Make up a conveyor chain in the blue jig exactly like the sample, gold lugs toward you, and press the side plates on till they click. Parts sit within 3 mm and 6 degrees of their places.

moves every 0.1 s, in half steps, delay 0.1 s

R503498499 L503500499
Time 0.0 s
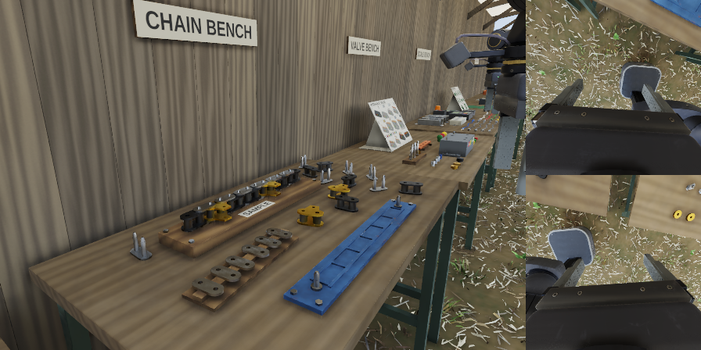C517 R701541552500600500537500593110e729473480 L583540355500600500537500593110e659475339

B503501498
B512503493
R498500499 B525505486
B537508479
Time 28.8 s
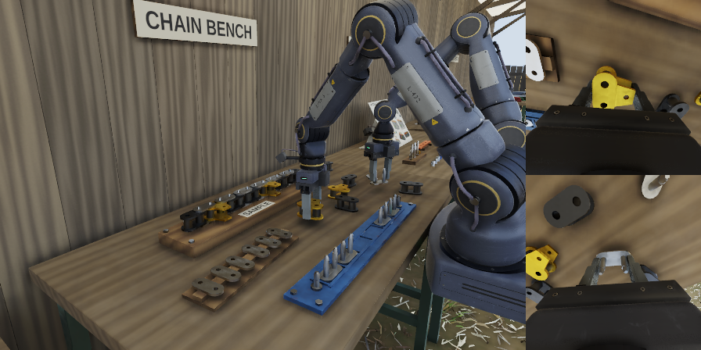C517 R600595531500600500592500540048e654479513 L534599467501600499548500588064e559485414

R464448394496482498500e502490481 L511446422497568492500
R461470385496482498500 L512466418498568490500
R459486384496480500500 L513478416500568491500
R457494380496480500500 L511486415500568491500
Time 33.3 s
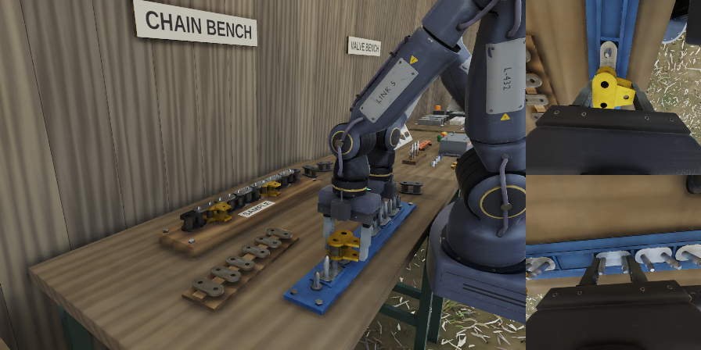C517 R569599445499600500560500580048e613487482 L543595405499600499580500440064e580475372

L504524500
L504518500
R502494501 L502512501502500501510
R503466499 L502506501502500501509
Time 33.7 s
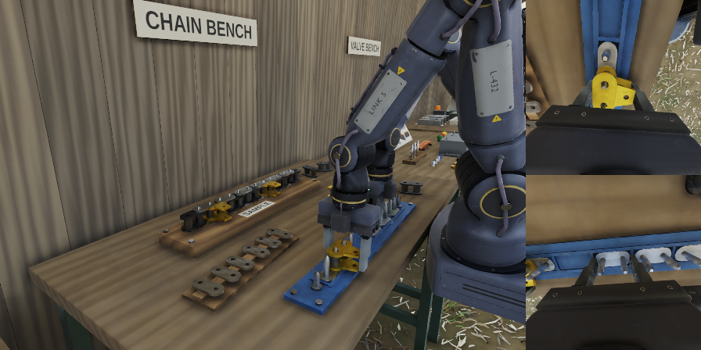C517 R569599445499600500560500580058e613487482 L543600404499600500580500440064e574476374

R502434501 L502500501500500500500
R500412511
R499410528500502500495 L502492501
R493440567502504501500 L504464500
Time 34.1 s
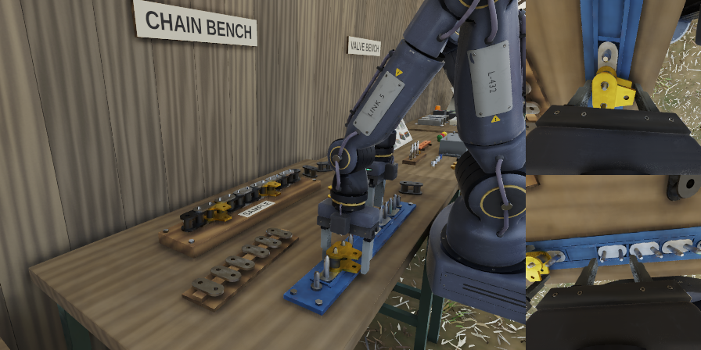C517 R568585446499600500560500580058e619483484 L542601405500600500580500440073e573476375

R486478601504506502500 L504432502
R483498619504506502500 L504408511500496500500
R482500621503506503500 L508404527500490500480
R482500621505508504500 L517438565500474500500
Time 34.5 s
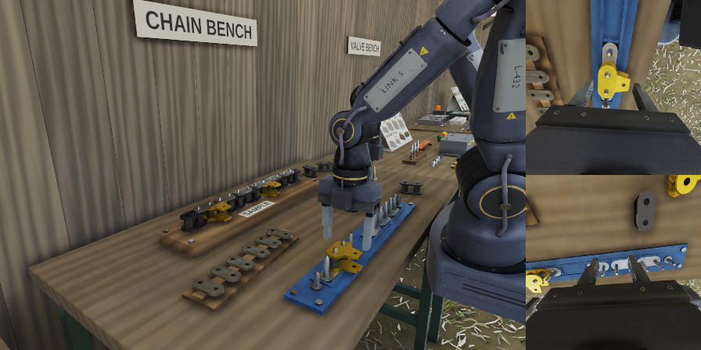C517 R565580467498600502564500577053e626480493 L543586406499600500581501442066e585474370

R483500624505508502500e515510546 L527476602500458500500
R481500623505508502500 L531498618501448498500
R482500621505510504500 L531500623501442498500
R483498619505510504500 L533500619500438500500
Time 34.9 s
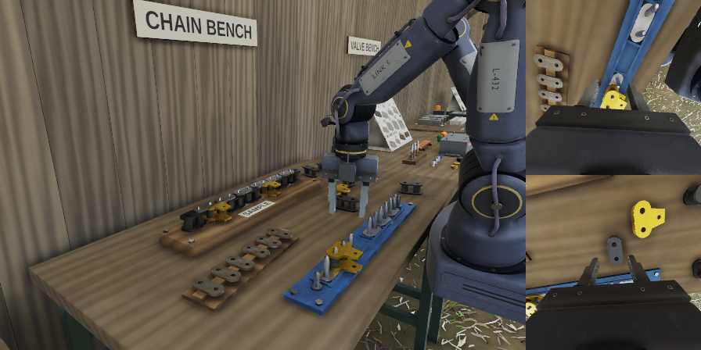C517 R561581493496600505568499573053e629482503 L548581427499600500595500469053e582474372

R483498619505508504500 L532500621502434501500
R483498619505508504500 L532500621502430501500
R481498616507510505500 L531500618502430501500
R483498619507510505500 L530500620503430499500
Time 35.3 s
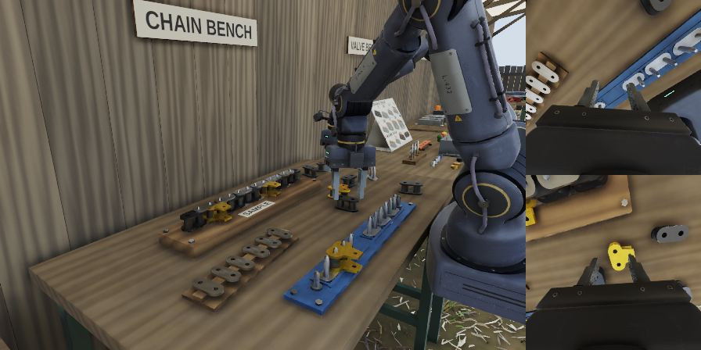C517 R557580519494599508573499568053e630485510 L554581453499600499598501517053e569476388

R482498621505510504500 L530500620503432499500
R481498623505510504500 L530504616500438500500
R481500616504508506500 L528512606502446501500
R481498616504508506500 L523528587502456501500
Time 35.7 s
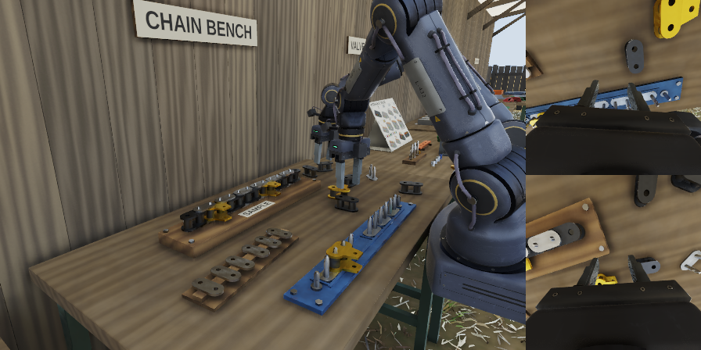C517 R552580545492599512578499563053e628491517 L560582478499600499580501560053e565480410

R481498618505508504500 L517542566502464501500
R480504614505506504500 L510546537502474501500
R483514604505506504500 L504540517503484499500
R488528587503506503500 L503524503503492499500
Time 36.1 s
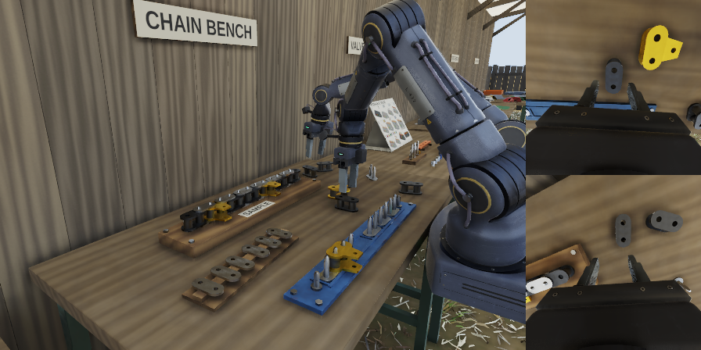C517 R548581570489598515581500559053e623501525 L563590490499600499563501577053e566485426

R490540561504504502500 L499508497
R494544534504502502500 L500500496500500500500
R496540514
R498524504501502503500
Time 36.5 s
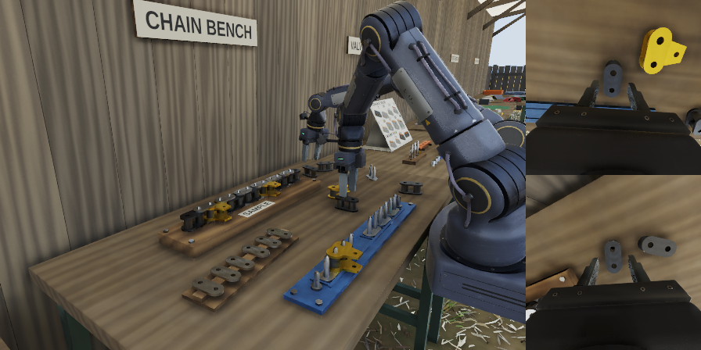C517 R546590582489598517582500557053e618513531 L563593491500600500562500579053e565487428

R500506500
hold
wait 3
R500498496
R501496494 L500498496
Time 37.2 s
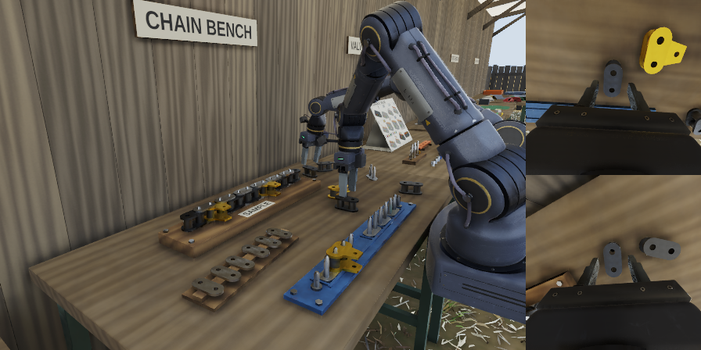C517 R546592582488598517583501556053e618514531 L563593491500600500562500579053e565487428

hold
hold
hold
R499516497501500498500 L500516500
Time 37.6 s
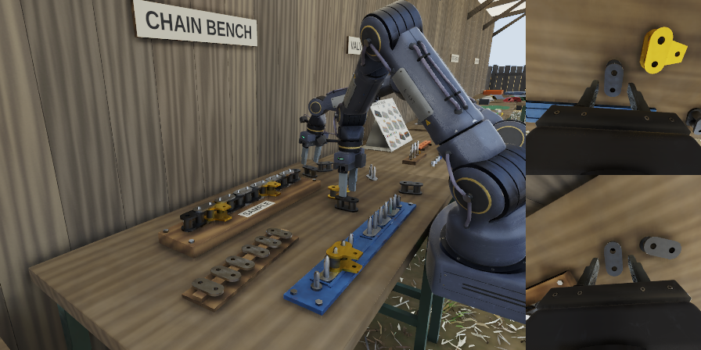C517 R546592582488598517583501556053e618514531 L563592490500600500562500579053e565487427

R499532497 L498534499
R500544500 L498544499
R503542499 L500540500
R503534497 L501534498
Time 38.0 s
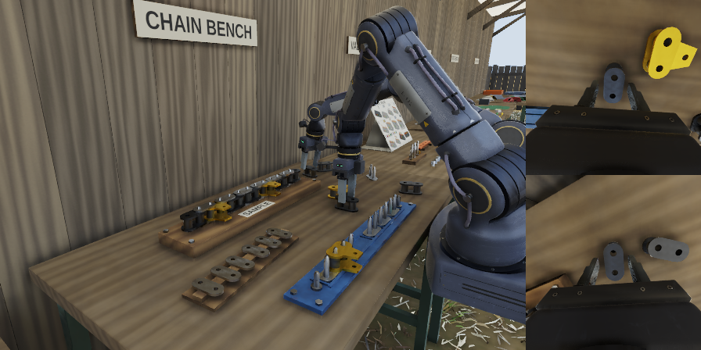C517 R546598582489598517583500556053e616517532 L563598491500600500562500579053e564489431

R501524498500500500460e499518508 L501524498502500501460
R501512498500500500460 L501514498502500501460
R501506498500500500460 L501506498500500500460
hold
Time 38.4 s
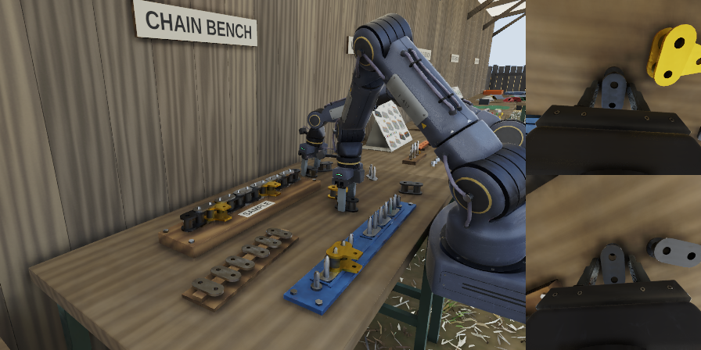C517 R546604582489598517583500556053e616520533 L563604491500600500562500579053e563491434

hold
R501498498502500501460 L501498498500500500460
hold
hold
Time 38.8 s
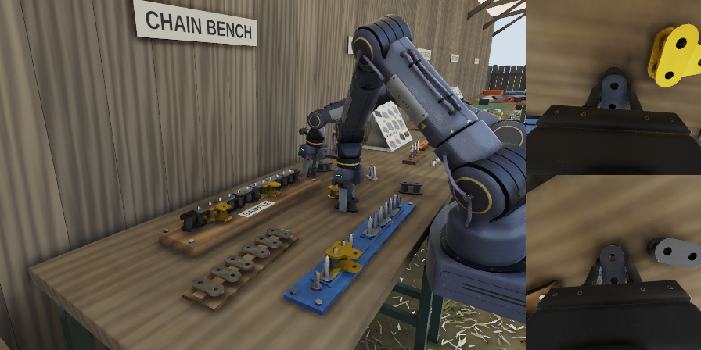C517 R546604582489598517583500556036e616520533 L563605491500600500562500579036e563491434

R502492496500498500500 L502492496
R505464489499490497500 L500464491501508498500
R508432477498480495500 L495432481499520497500e489476449
R516412448496468494500 L485414450499530497500e485468421
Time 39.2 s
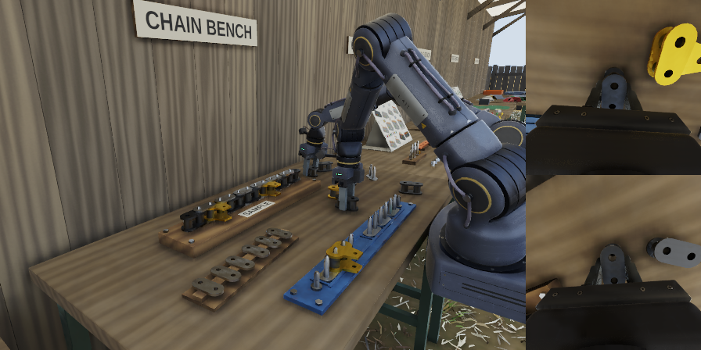C517 R546602582489598517581499559036e616518533 L563602490500600500563500577036e563490432

R526416417493460490500 L474418421497538497500e486464402
R536436393493452490500 L465438395498546495500
R540458380491448490500 L459462384497550492500
R543480377491444492500 L459482379497552492500
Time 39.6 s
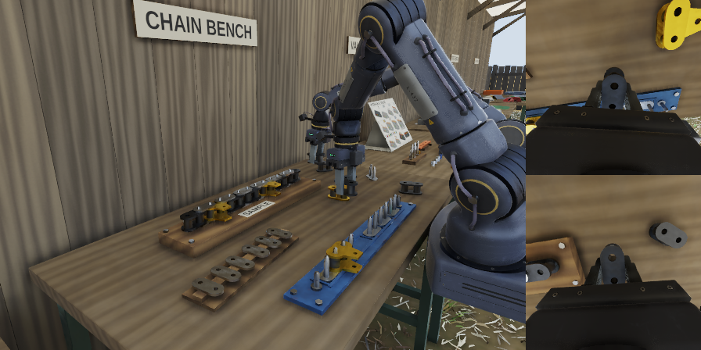C517 R551586566491599510561498579036e624504529 L558586476503600498582499557036e561483412

R543490373489440491500 L458492377497556492500
R546496372488438493500 L459496375497558492500
R544498371487438494500 L458498377500558491500
R544500371486436498500e532482497 L459498379500558489500
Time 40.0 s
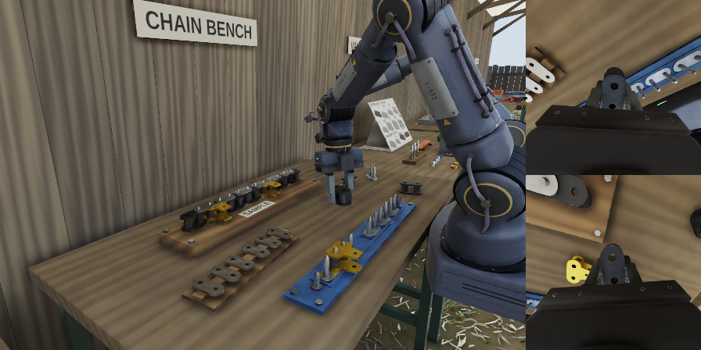C517 R560584541495600500524501597036e633494524 L549584450507600495597494521036e562480392

R545498373485438500500e527488499 L460498382500558491500
R547498374485438500500 L459498379500556491500
R545498373484438502500 L458496377502554490500
R541498376485442504500 L460496382502548490500
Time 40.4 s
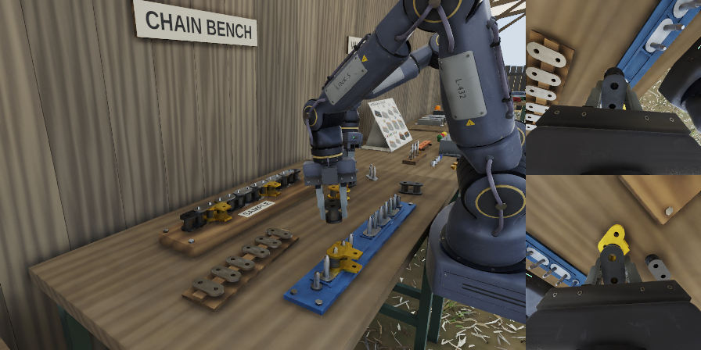C517 R569584514498599488478511597036e640489523 L540584424512599491597487480036e568478378

R545498373485444504500 L459498384501546492500
R544496375487448505500 L466498398501538494500
R542498385487454505500 L471500417502528495500
R536498398487464505500 L480510441502520496500
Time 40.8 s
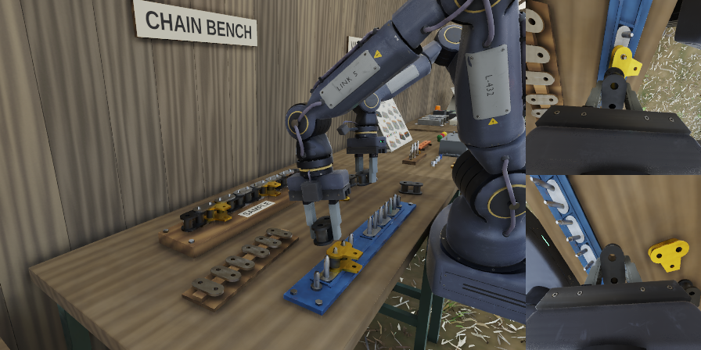C517 R578584487502598479441518578036e642487521 L531584400515598489585481450036e573477372

R532500413489470506500 L486518461501516498500
R522508440493480506500 L495512482
R516516459495486502500
R509514480
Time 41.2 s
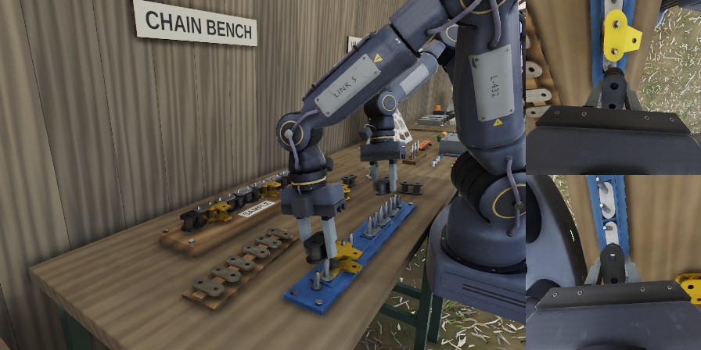C517 R584585469503596473424520562036e639487519 L528587391516598488578480441036e571478371

R504504495
hold
hold
hold
hold
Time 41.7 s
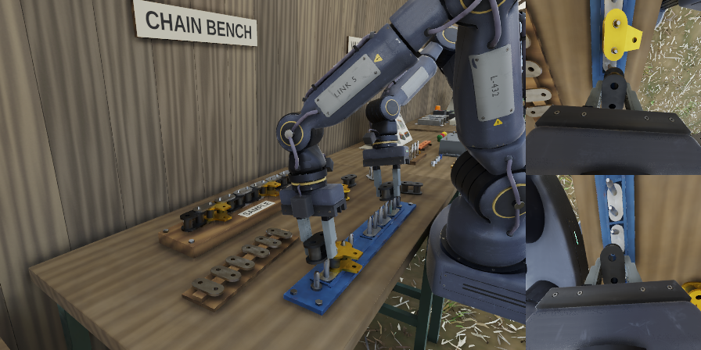C517 R585587467505596471422521559036e637488520 L528587391516598488578480441036e571478371

hold
R503498503 L503496503
hold
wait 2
R503508499501500503500 L503508499498500499500
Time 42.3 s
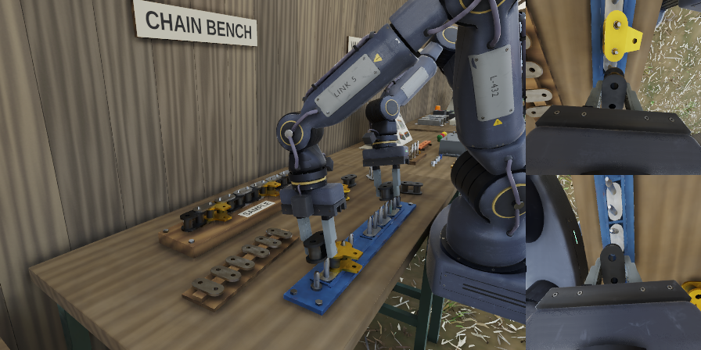C517 R585587467505596471422521559036e638488520 L528587392516598488578480441036e571478371

R501518498 L503518499
R501522498 L503522499
R503518499 L503518499
R504512500 L504512500
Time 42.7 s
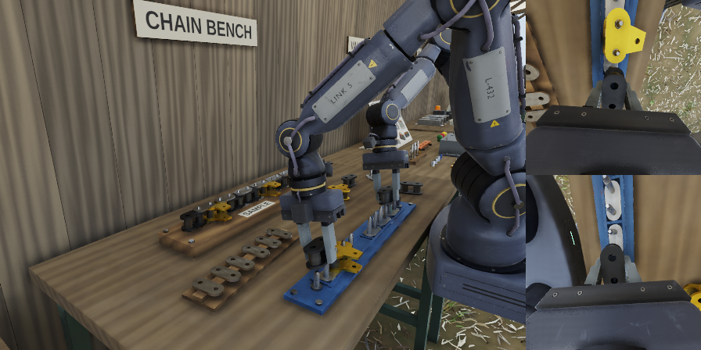C517 R585590467504596472422520559036e636489520 L528590391517598487578479441036e568479372

R504506502501500503500 L504506502
R504502500506500507500 L504500500504502506500
R504500500510500513500 L503498497510502513500
R504500500514500522500 L503500497516500522500
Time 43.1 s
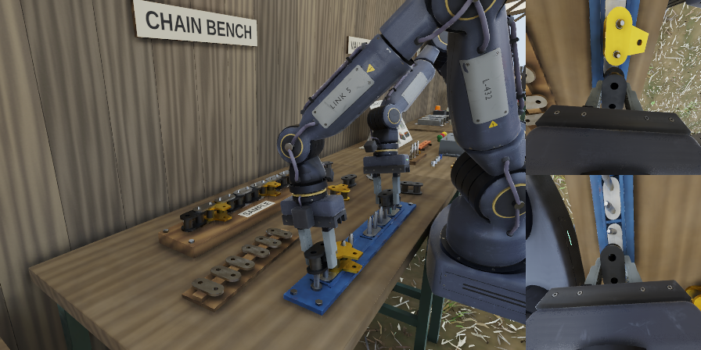C517 R585592467502596472422519559036e635489519 L528593391516598487578479441036e568479371

R503500499519500526500 L503500499519498526500
R503498499514498517500 L503498499512500516500
hold
L502496501499500502500
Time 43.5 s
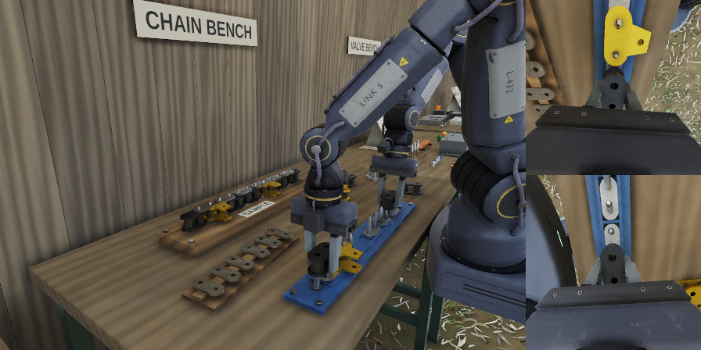C517 R585593466487598484420499560036e638483512 L529593391500600500580499439036e576477370

hold
hold
hold
hold
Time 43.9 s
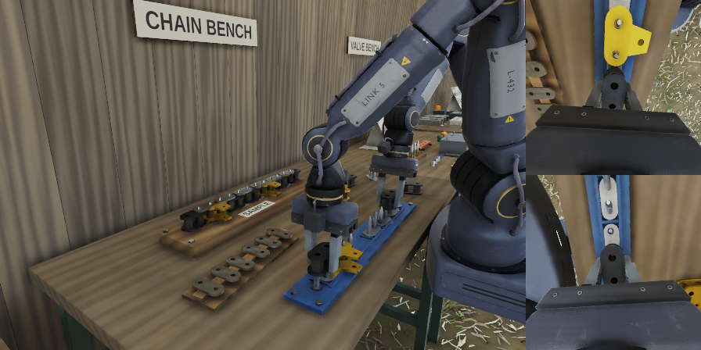C517 R585593467487598484420499560036e638483512 L528593391500600499580500439036e577476370

R502510501e488508508 L502510501
R502524501e478512506 L502524501
R502530501 L502528501
R503526499 L503526499
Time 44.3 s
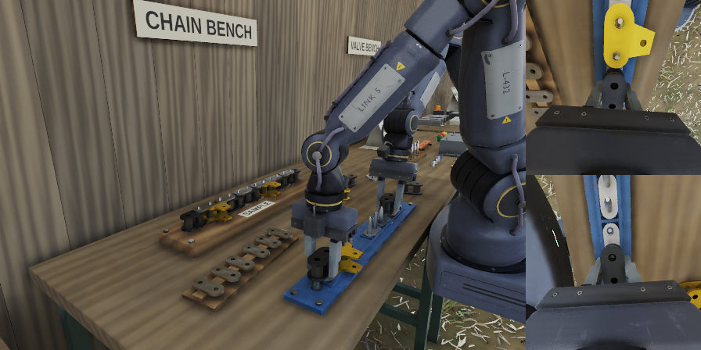C517 R585596467487598484420499560036e636484513 L528597391500600499580500439036e574477370

R504518500 L503518499
R502512501500502500510 L503512499500500500510
R502506501500500500509 L503506499500500500509
hold
